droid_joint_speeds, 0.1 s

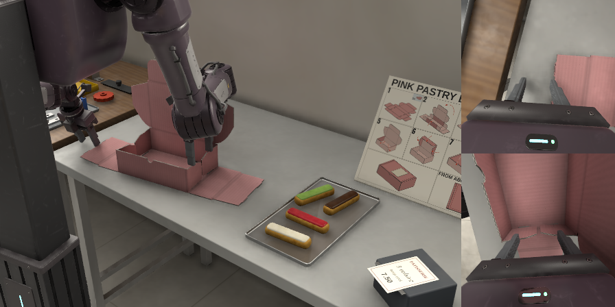R joints 12 8 -22 78 -70 -78 3, 423 -90 82, 1 0 -100, 100 -4 1, 79. L joints -6 -4 23 82 -13 -56 -14, 448 333 22, 35 0 -94, -4 -100 -1, 50. Torso joints 930. Base. Camera -761 -818 836, 77 41 -48, 46 -89 -2

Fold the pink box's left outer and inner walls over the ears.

[0.00, 0.00, 0.00, 0.00, 0.00, 0.00, 0.00, 0.28, -0.07, -0.06, -0.05, 0.29, 0.00, -0.21, 0.05, 0.54, 0.000, 0.000, 0.000, 0.00]
